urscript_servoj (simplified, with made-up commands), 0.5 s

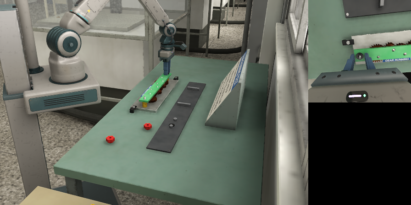R joints -18 43 -11 102 13 36 40, 572 89 61, 0 0 -100, -66 -75 0, 31. Torso joints 594. Base. Camera -75 -1343 632, 34 84 -43, 93 -37 0
servoj([-0.3168, 0.7569, -0.1964, 1.7759, 0.2313, 0.6336, 0.7057])
rq_move(184)
set_torso([0.594])
set_base([0.000, 0.000, 0.0000])

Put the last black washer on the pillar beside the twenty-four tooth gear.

servoj([-0.2632, 0.6586, -0.2517, 1.8798, 0.2601, 0.6366, 0.7497])
rq_move(158)
set_base([0.000, 0.000, 0.0001])
